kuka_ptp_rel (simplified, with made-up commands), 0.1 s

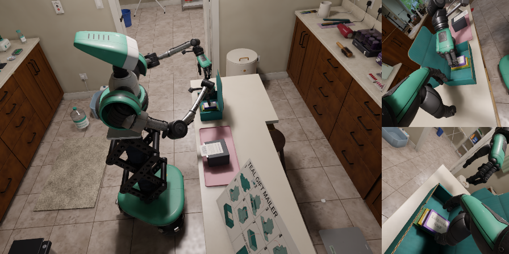R joints 56 0 -55 77 58 -73 -36, 469 168 959, 12 1 -99, -1 100 1, 62, tips 15 8 124, 23 85 126, 6 85 125, -10 40 63, -22 39 58. L joints 28 60 -6 98 92 -88 -46, 457 342 1032, -1 0 -100, -47 88 0, 63, tips 15 -8 124, 24 -86 125, 6 -86 125, -10 -40 66, -21 -39 60. Torso joints 314. Base. Camera 367 -1179 2007, -2 73 -68, 99 -6 -8

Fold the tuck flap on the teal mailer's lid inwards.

R: PTP_REL {A1 -0.09, A2 1.71, A3 0.84, A4 3.65, A5 -0.27, A6 -1.81, A7 3.29}
R: GRIP(61.8)
L: PTP_REL {A1 0.03, A2 -0.01, A3 -0.03, A4 0.05, A5 -0.03, A6 0.00, A7 0.06}
